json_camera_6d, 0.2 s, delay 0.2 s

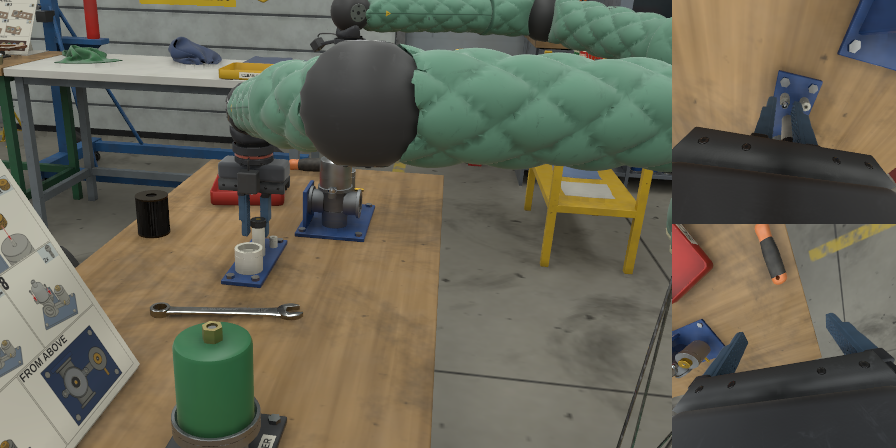R 28 -268 1543, -2 93 36, 30 -34 89, 110. L -138 8 1155, -2 93 36, 99 8 -14, 22. Camera 467, 2 -93 -36
{"right": {"position": [0.028, -0.268, 1.543], "rotation": [-0.954, -0.126, 0.270, 0.298, -0.339, 0.893], "gripper": 0.110}, "left": {"position": [-0.138, 0.008, 1.155], "rotation": [0.161, -0.356, 0.920, 0.987, 0.082, -0.141], "gripper": 0.022}}

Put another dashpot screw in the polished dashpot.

{"right": {"position": [0.027, -0.268, 1.542], "rotation": [-0.954, -0.128, 0.270, 0.298, -0.339, 0.892], "gripper": 0.110}, "left": {"position": [-0.137, 0.007, 1.155], "rotation": [0.161, -0.356, 0.921, 0.987, 0.082, -0.141], "gripper": 0.000}}
